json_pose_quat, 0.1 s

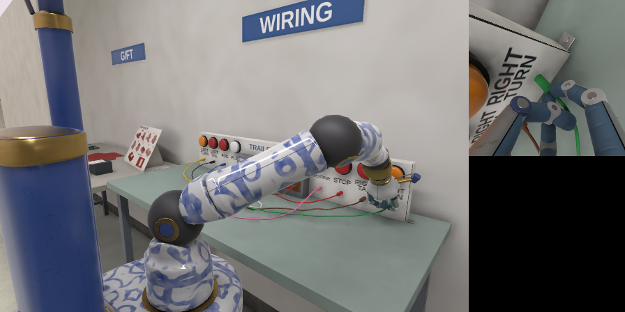R 713 -270 61, 67 -7 -74, -74 8 -67, 16, tips 0 26 111, 9 8 145, -8 8 145. Base. Camera -282 -423 426, 76 61 -22, 62 -78 -1
{"arm": {"position": [0.713, -0.270, 0.061], "rotation": [0.240, -0.623, 0.695, -0.268], "gripper": 0.016, "thumb": [0.000, 0.026, 0.111], "index": [0.009, 0.008, 0.145], "middle": [-0.008, 0.008, 0.145]}, "base": [0.000, 0.000, 0.000]}

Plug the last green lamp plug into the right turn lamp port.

{"arm": {"position": [0.712, -0.269, 0.061], "rotation": [0.242, -0.623, 0.694, -0.269], "gripper": 0.013, "index": [-0.008, 0.002, 0.136], "middle": [0.009, 0.001, 0.135]}}
